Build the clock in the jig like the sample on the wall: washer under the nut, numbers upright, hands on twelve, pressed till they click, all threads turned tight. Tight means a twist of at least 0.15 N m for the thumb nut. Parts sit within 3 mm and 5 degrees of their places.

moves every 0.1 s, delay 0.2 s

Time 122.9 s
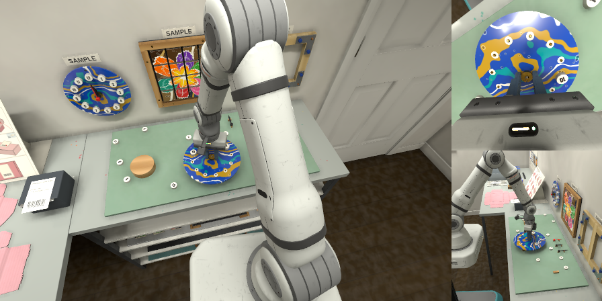C554 R488679368500600500406500535023e508540326 E493553

R500500500500561500500
R500500500500562500500
R500500500500562500500
R500500500501562500500
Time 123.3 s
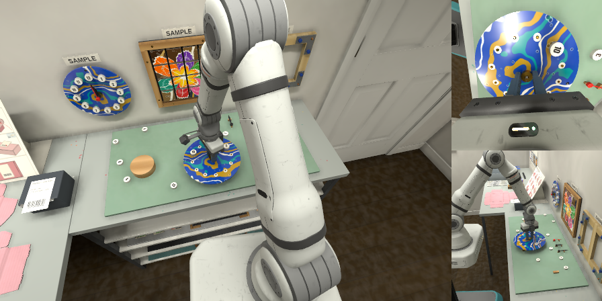C554 R488679368501600499467501594023e508540326 E493553

R500500500501562500500
R500500500500562500500
R500500500500558500500
R500500500501537500500
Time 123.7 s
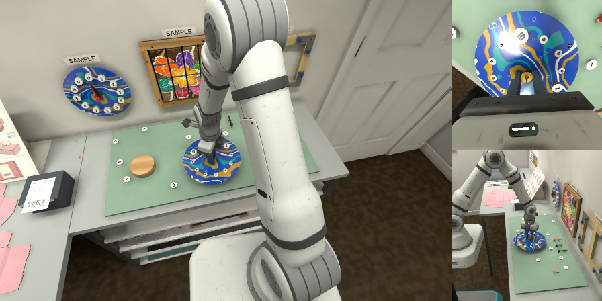C554 R488679369500600499553500585023e509540326 E493553

R500500500501515500500
hold
R500500500500500500500
hold
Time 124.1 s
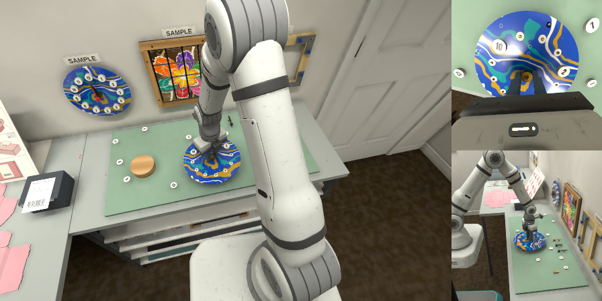C554 R488679369500600500578500563023e509540326 E493553

hold
R500500500500500500510
R500500500500500500507
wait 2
R500500499500496500500
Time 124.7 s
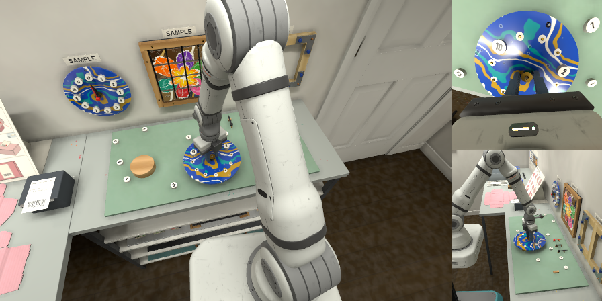C554 R488679369500600500578500563030e509540326 E493553

R500500499500475500500
R500500500500453500500
R500500500500441500500
R500500500500438500500
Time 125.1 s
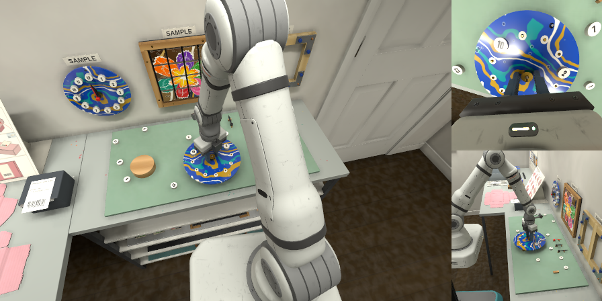C554 R488679368500600500561500579030e509540326 E493553

R500500500500438500500
R500499500500438500500
R500499500500438500500
R500500500499438499500
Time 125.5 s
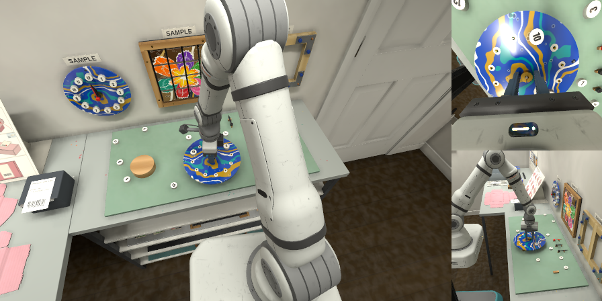C554 R488680369500600500478500598030e509540326 E493553

R500500500499439499500
R500500500500439500500
R500500500500438500500
R500500499500438500500
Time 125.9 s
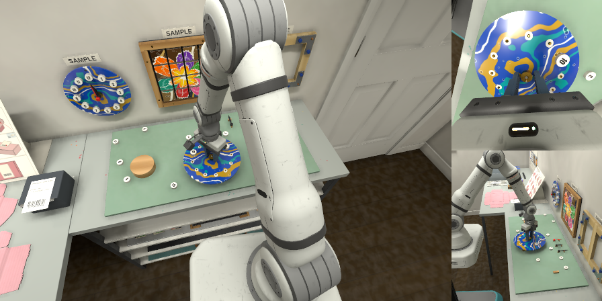C554 R488679369501600499411501545030e508540326 E493553

R500500500499438500500
R500499500499438500500
R500499500500438500500
R500500500500438500500
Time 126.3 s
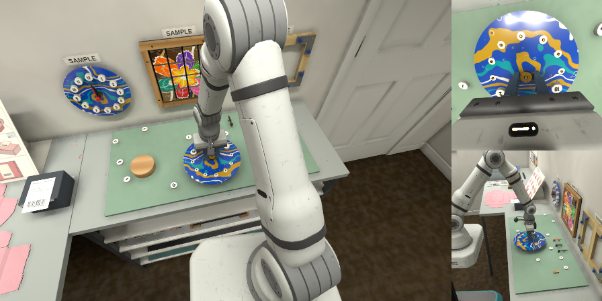C554 R488679369501600500409500459030e508540326 E493553

R500500500500438500500
R500500500500439500500
R500500499500439500500
R500500499500438500500
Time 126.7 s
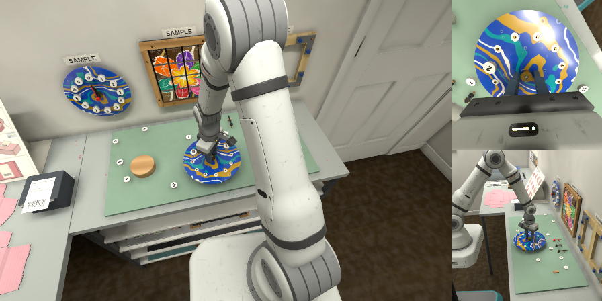C554 R488679369500600500474500403030e508540326 E493553

R500500500500438500500
R500500500500438500500
R500499500500438500500
R500499500500438500500
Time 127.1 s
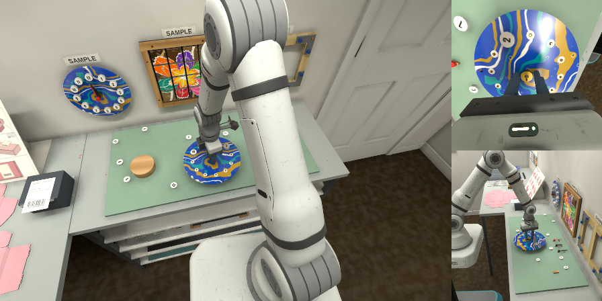C554 R488680368500600500558500419030e508540326 E493553

R500500500500438500500
R500500500500443500500
R500500500500463500500
R501500500500485500470
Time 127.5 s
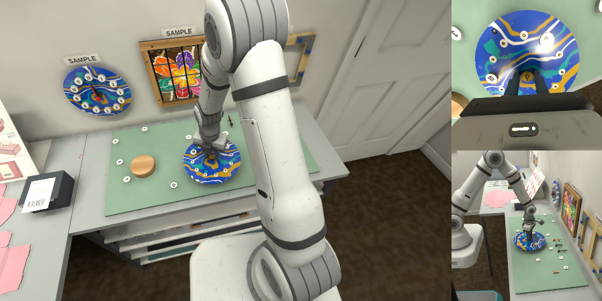C554 R488680368500600500600500494030e508540326 E493553

hold
R500500500
hold
R499499500500504500500
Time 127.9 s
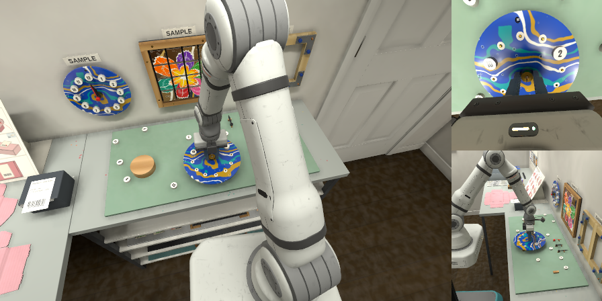C554 R488680369500600500599500516024e509540326 E493553

R499500500500525500500
R499500500500548500500
R500500500501560500500
R500500500501562500500
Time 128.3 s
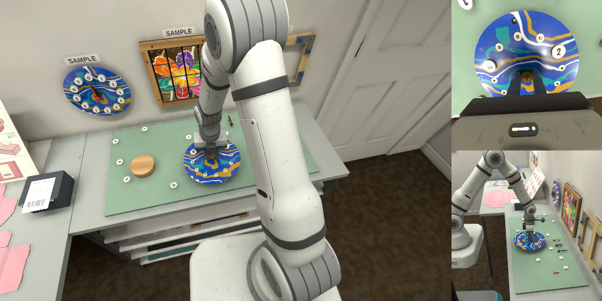C554 R488680369500600500600500494024e508540326 E493553

R499500500500562500500
R499500500500562500500
R499500500501562500500
R499500499501562500500
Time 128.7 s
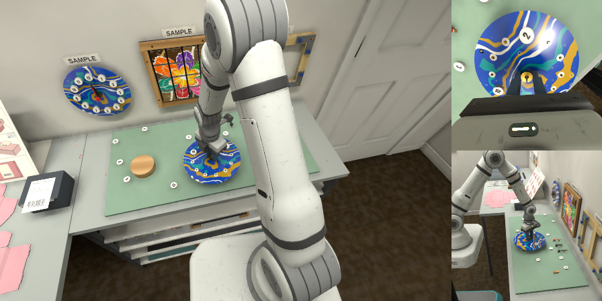C554 R488680369500600500558500419024e508540326 E493553

R499500499500562501500
R499500500500561501500
R499500500500561500500
R499500500501562500500
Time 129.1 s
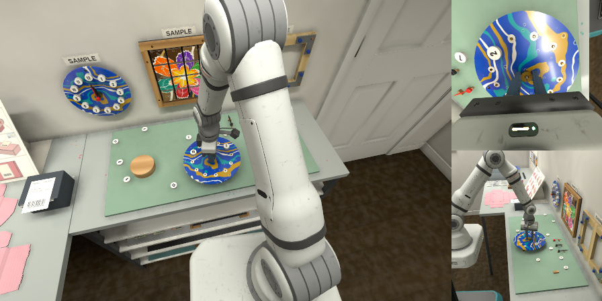C554 R488680368500600500474500403024e508540326 E493553

R499500500501562500500
R499500500501562501500
R499500500500562501500
R499500500500562501500
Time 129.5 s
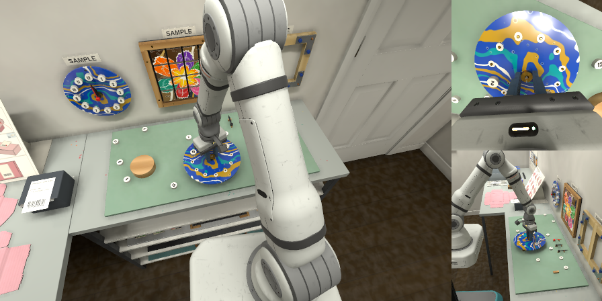C554 R488680369501600500409501459024e508540326 E493553

R499500500500562500500
R499500500500562500500
R499500500501562500500
R499500500501562500500
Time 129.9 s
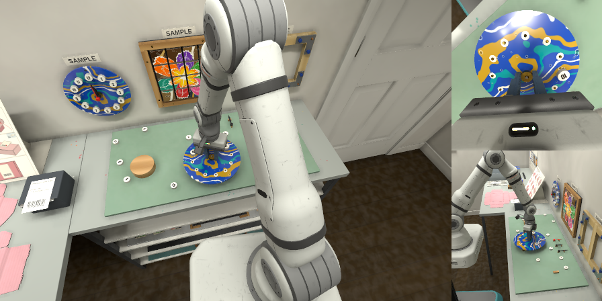C554 R488680369501600500411501545024e508540326 E493553

R499500500500562500500
R500500500500562501500
R500500500501562501500
R499500500500561500500
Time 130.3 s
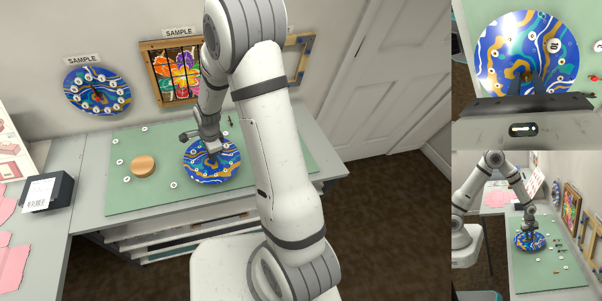C554 R488680369501600499478501598024e508540327 E493553

R499500500500561500500
R500500500500558500500
R500500499500538500500
R500500499500515500500
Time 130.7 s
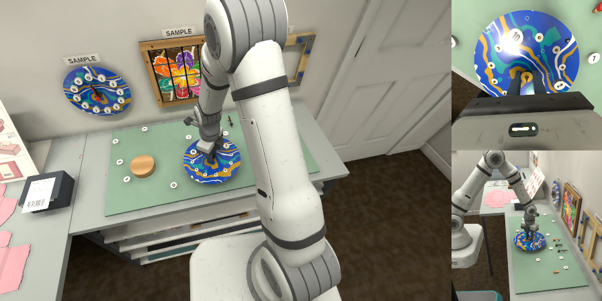C554 R488680369500600500561500579024e508540327 E493553

hold
hold
R499500500500500500510
R499500500500500500506
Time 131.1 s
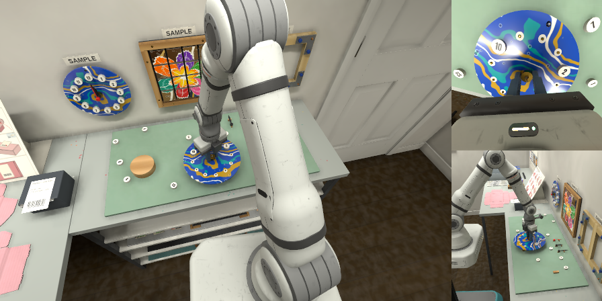C554 R488680369500600500578500563024e508540326 E493553

hold
hold
R501500500500496500500
R500500500500476500500
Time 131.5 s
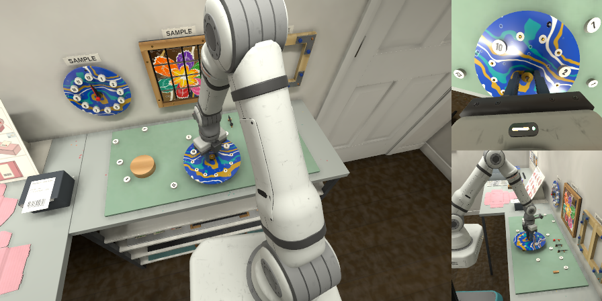C554 R488680369500600500578500563030e508540326 E493553

R500500500500454500500
R500499500500443500500
R500499500500441500500
R500500500500440500500
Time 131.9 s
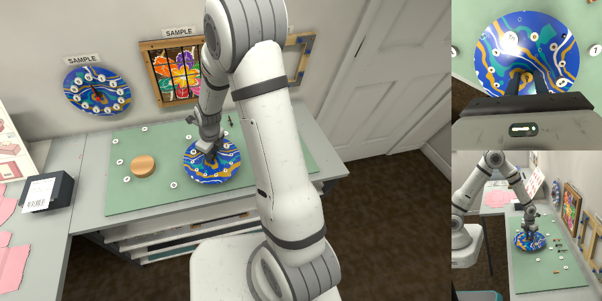C554 R488680369500600500534500594030e508540327 E493553

R500500500499440500500
R500500499499440499500
R500500500500440500500
R500500500500440500500
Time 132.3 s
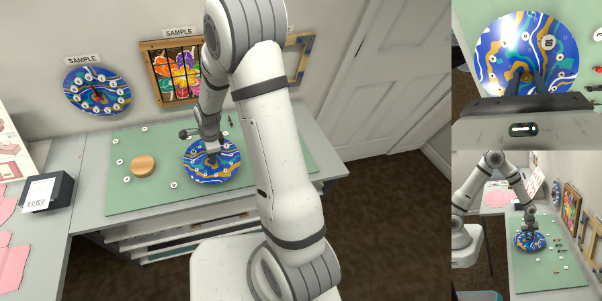C554 R488680368501600499452501587030e508541327 E493553

R501499500500441500500
R500499500500441500500
R500500500500440500500
R500500500499440499500
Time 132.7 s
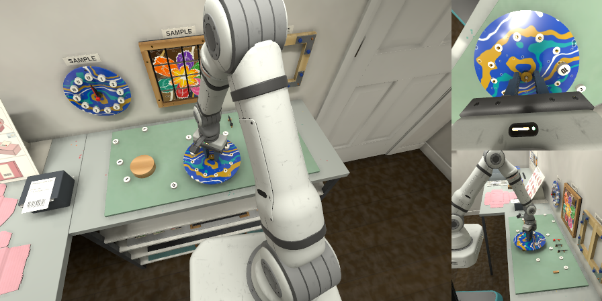C554 R488680369500600500402500521030e508540326 E493553

R500500499499440499500
R500500499500440500500
R500500500500440500500
R500500500500441500500
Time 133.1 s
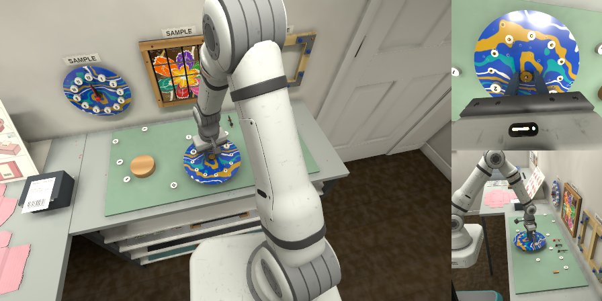C554 R488680368501600500420501439030e508540326 E493553

R500500500500441500500
R500500500500440500500
R500499500500440500500
R500500500500440500500
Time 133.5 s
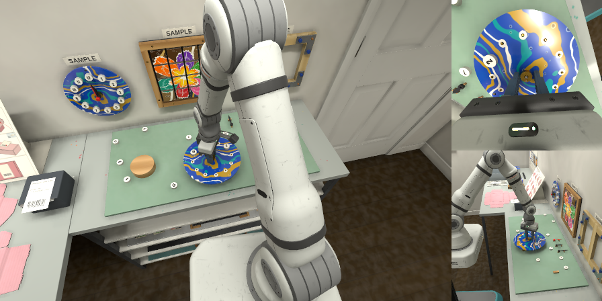C554 R488680368500600501493501400030e508540326 E493553

R501500500500444499500
R501500500500464499500
R500499500500486500470
hold
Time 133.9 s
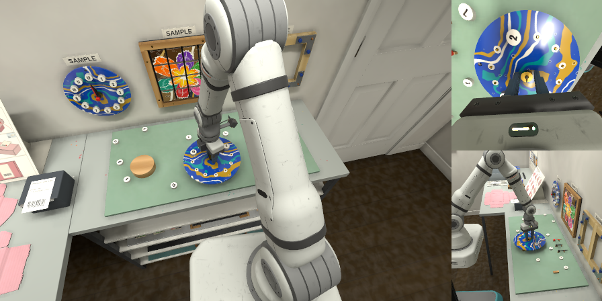C554 R488680369500600501562500421030e508540326 E493553

hold
hold
R500500500500504500500
R500500500500524500500
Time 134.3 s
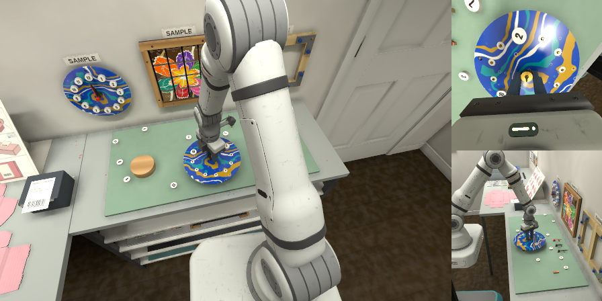C554 R488680369500600501563501422024e508540326 E493553

R500500500500547500500
R500500499500559500500
R500500499500561500500
R500500499500561500500
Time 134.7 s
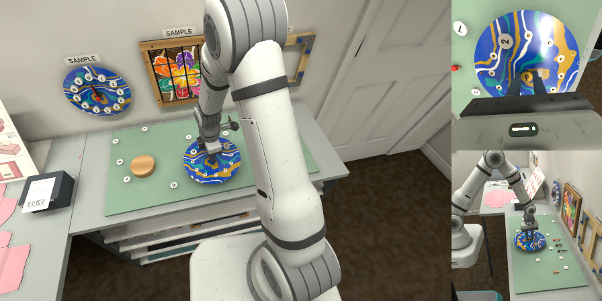C554 R488680369500600501513501401024e508540326 E493553

R499500500500561500500
R499500500500561500500
R499500499501561500500
R500500499501561500500
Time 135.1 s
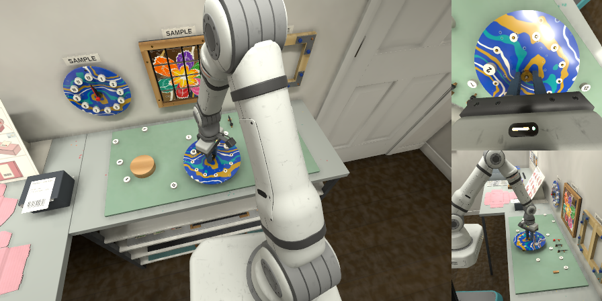C554 R488680369501600500433501426024e508540326 E493553

R499500499501561500500
R499500499500562501500
R499500499500558501500
R499500500500538500500
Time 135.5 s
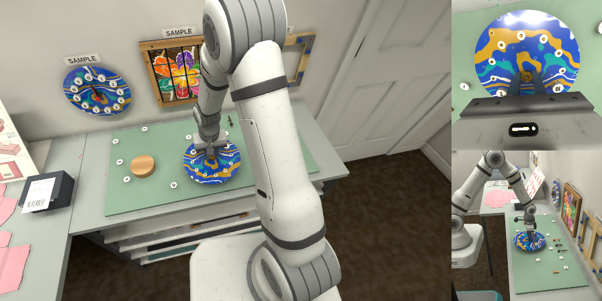C554 R488680368501600500400501504024e508540326 E493553

R499500500500515500500
hold
hold
R499500500500517500500
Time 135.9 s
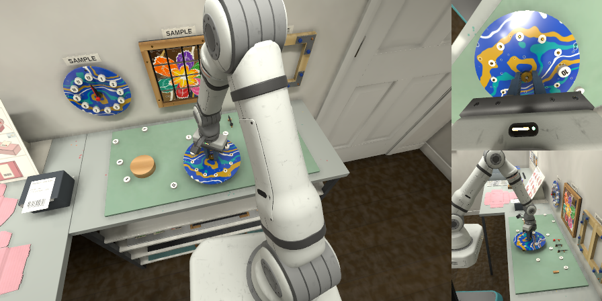C554 R488680368501600500407501537022e508540326 E493553

R499500500500531500500
R499500500501525500500
hold
hold
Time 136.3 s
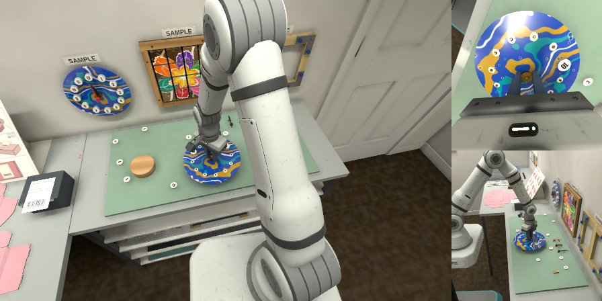C554 R488680368501600500421501561022e508540326 E493553

hold
R499500500500518500500
R499500500500532501500
R500500500500526501500
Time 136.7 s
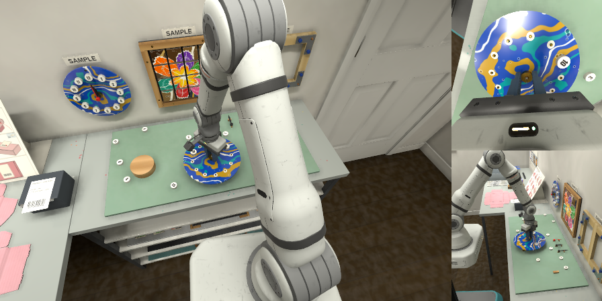C554 R488680368501600500427501568022e508540326 E493553

hold
R500500500
hold
R500500500500502500510
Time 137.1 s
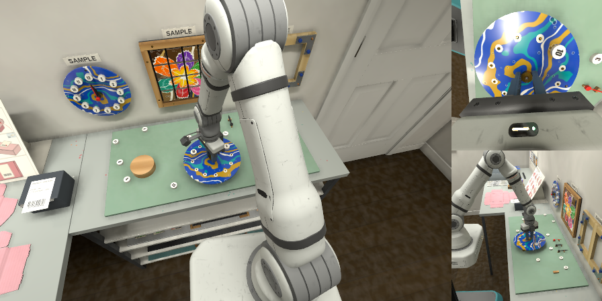C554 R488680368500600500443500582022e508540326 E493553

R500500500500502500509
hold
hold
hold
hold
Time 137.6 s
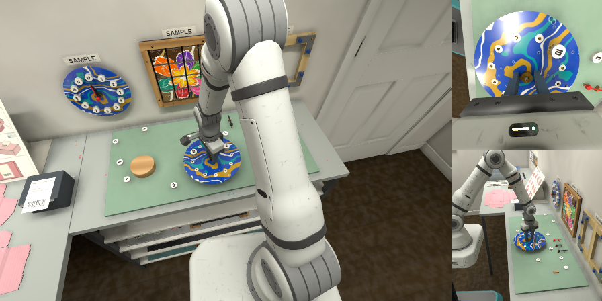C554 R488680368500600500444500583031e508540326 E493553

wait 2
R500490500500499500500
R504480501500498500500
R518477506500492500500
R534482512500484499503
R547490519500477500500
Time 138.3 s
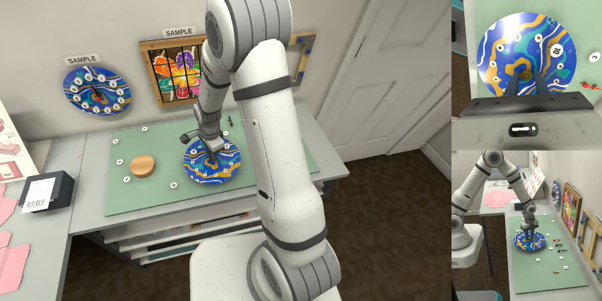C554 R489675369500600500442500582031e512537323 E493553

R555496521500474500500
R559499522500473500500
R558500522500472499500
R552505520500474499500
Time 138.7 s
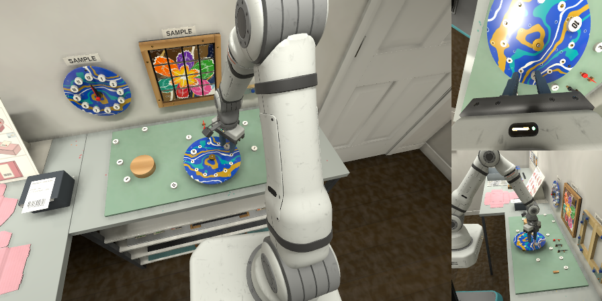C554 R509671377500600500419500559034e524536326 E493553

R544511516500479499500
R528518511500487500500
R512520505500494500500
R502514501
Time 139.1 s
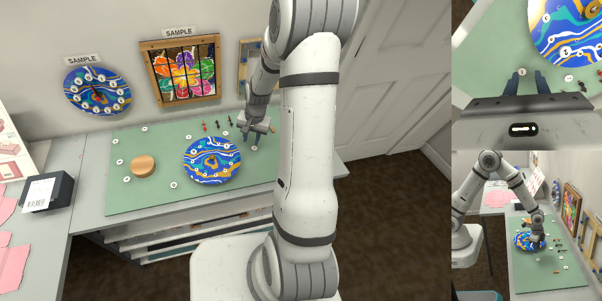C554 R529674384500600500404500529034e533540332 E493553

hold
hold
hold
R499509502
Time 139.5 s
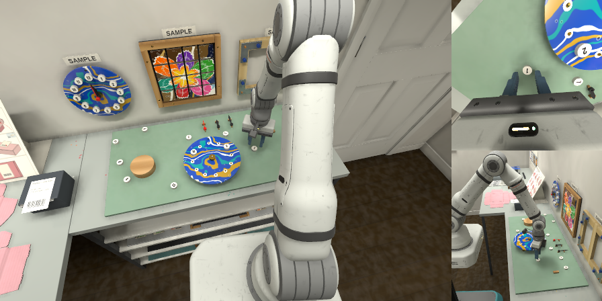C554 R530679385500600500403500526034e533542334 E493553

R499518502
R499522502
R500519501
R500511500
